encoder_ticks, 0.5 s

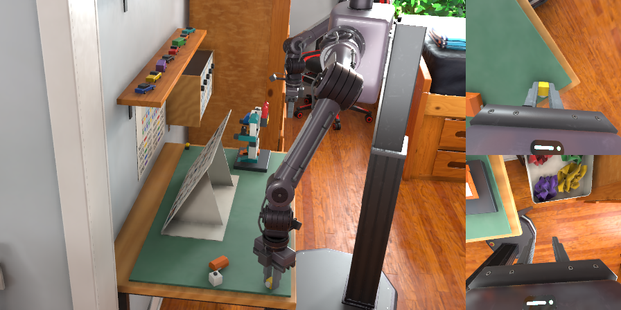R joints 92 80 -125 125 -62 -18 -59, 304 -318 140, 0 0 -100, 18 -98 0, 36. L joints 70 101 -137 85 -24 8 -41, 124 614 24, 0 0 -100, -87 49 0, 20. Torso joints 762. Base. Camera -101 1712 954, 27 -85 -45, -94 -32 4
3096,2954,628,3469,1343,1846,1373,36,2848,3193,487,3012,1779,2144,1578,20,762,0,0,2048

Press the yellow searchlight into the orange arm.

3104,2956,623,3472,1340,1848,1374,36,2778,3256,620,3090,1713,2113,1539,14,760,0,0,2048
